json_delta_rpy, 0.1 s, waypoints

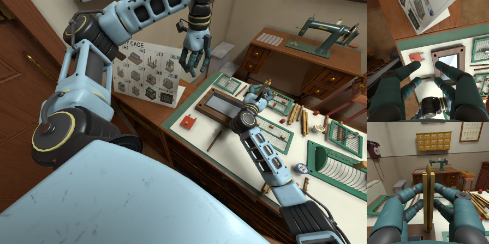R 639 19 157, 100 0 -6, 0 -100 -4, 12, tips 19 -12 130, 19 16 131, -19 15 131, -19 -13 130. L 462 262 261, 0 0 -100, 98 -19 0, 26, tips 19 21 131, 19 -22 131, -19 -21 131, -19 21 131. Base. Head 37 57. Camera 109 44 540, 43 33 -84, 61 -79 0

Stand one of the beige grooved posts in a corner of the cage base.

{"right": {"position": {"x": -4.9, "y": 4.7, "z": -3.0}, "rotation": {"roll": -2.3, "pitch": -2.0, "yaw": 0.2}, "grip": 0.00, "thumb": {"thumb_x": -0.1, "thumb_y": 29.0, "thumb_z": -18.0}, "index": {"index_x": 0.0, "index_y": -44.7, "index_z": -35.1}, "middle": {"middle_x": 0.0, "middle_y": -43.8, "middle_z": -34.9}, "ring": {"ring_x": 0.0, "ring_y": 41.9, "ring_z": -33.8}}, "left": {"position": {"x": 0.4, "y": -0.4, "z": -0.1}, "thumb": {"thumb_x": 0.0, "thumb_y": -0.5, "thumb_z": 0.0}, "index": {"index_x": 0.0, "index_y": 0.0, "index_z": 0.3}, "middle": {"middle_x": 0.0, "middle_y": -0.1, "middle_z": 0.0}, "ring": {"ring_x": 0.0, "ring_y": -0.4, "ring_z": -0.1}}, "head": {"pan": -0.1, "tilt": 0.0}}
